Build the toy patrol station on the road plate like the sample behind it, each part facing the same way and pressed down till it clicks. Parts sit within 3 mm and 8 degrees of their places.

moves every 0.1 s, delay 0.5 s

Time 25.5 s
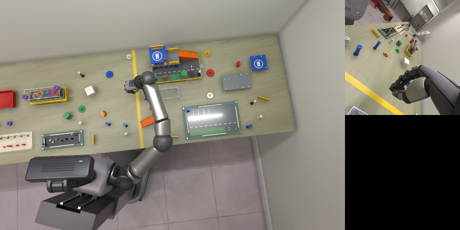C581 R444792330500600500400500503011t513527605i520550606m506551605r492535548e485763262

B500489500
B499481500
B499473501
B499466501
B498459501
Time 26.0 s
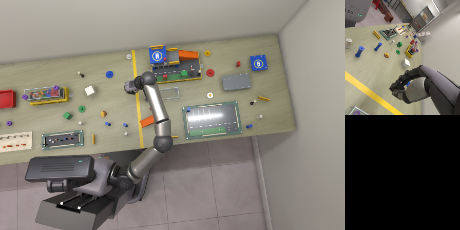C581 R444792330500600500400500503011t513527605i520550606m506551605r492536547e486763262

B498453500
R500499499 B498447501
B498443501
B498439501
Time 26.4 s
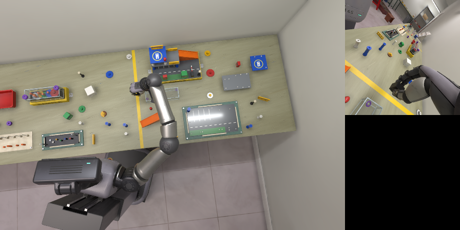C581 R455792327500600500400500503011t513527605i520550606m506551605r492536547e496763259

B498435501
B497432501
B497431501
B497431501
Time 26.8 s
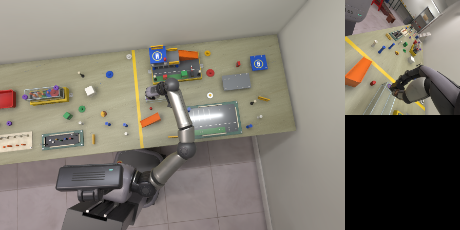C581 R477792321500600500400500502011t513527605i520550606m506551605r492536547e518763253

B497431501
B498431501
B498433501
B498436501
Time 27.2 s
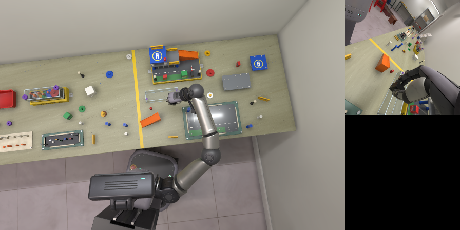C581 R505792313500600500400500502011t513527605i520550606m506551605r492536547e546763246

B498440501
B498444501
B498449501
B498455501
